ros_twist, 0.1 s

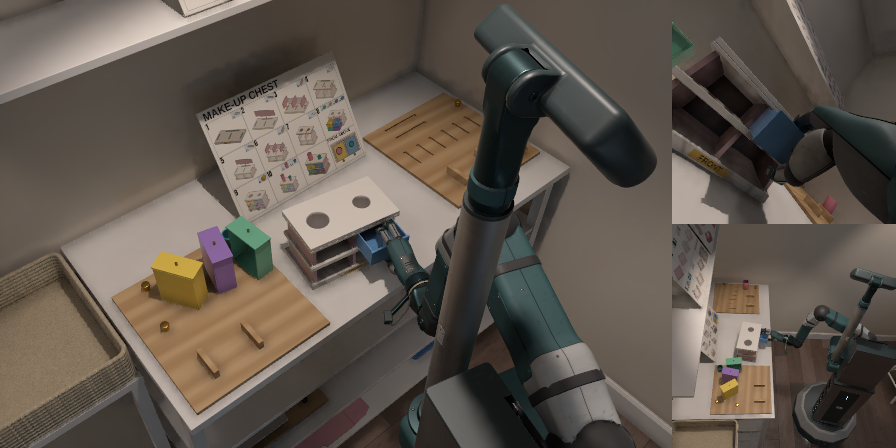R 111 642 863, 9 79 -60, 5 60 80, 52, tips 15 25 124, 21 91 125, 4 92 125. Base. Camera -408 -196 1980, 29 62 -73, 91 -42 0

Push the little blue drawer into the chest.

twist: {linear: {x: 0.000, y: -0.032, z: 0.019}, angular: {x: 0.00, y: 0.00, z: 0.00}}
gripper: {position: 0.052}
thumb: {thumb_x: 0.000, thumb_y: 0.000, thumb_z: 0.000}
index: {index_x: 0.000, index_y: 0.000, index_z: 0.000}
middle: {middle_x: 0.000, middle_y: 0.000, middle_z: 0.000}
cmd_vel: {linear: {x: 0.000, y: 0.000}, angular: {z: 0.00}}
